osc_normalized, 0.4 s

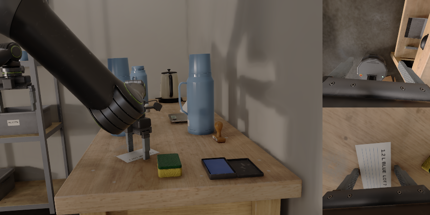R 444 -471 12, 0 0 -100, -82 -58 0, 88. L 600 -18 159, 0 0 -100, 0 -100 0, 110. Camera -381 -521 315, 98 -4 -18, -5 -100 -5

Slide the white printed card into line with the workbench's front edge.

[0.002, 0.020, -0.002, 0.001, 0.001, 0.027, -0.33, 0.000, 0.000, 0.000, 0.000, 0.000, 0.000, -1.00]
